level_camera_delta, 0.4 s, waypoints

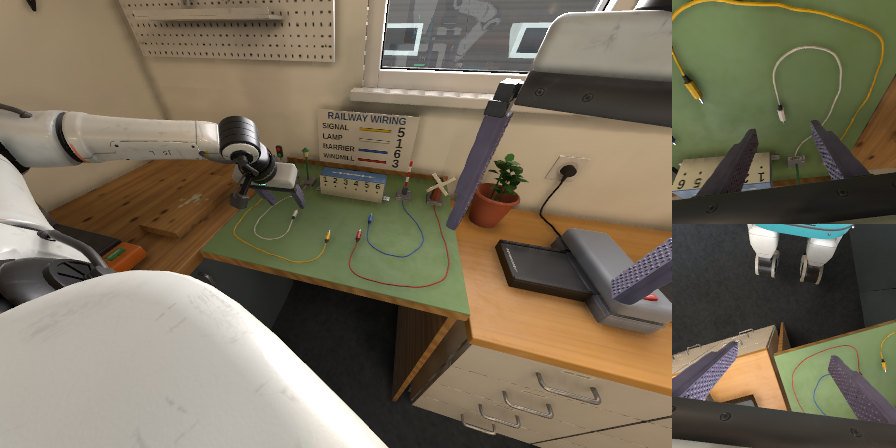R 189 159 151, 0 100 0, -76 0 65, 128. L -136 360 509, 10 85 53, -98 0 18, 75. Camera 438, 0 66 75, 100 0 0

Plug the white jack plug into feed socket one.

R500500500 L506534520496499500452
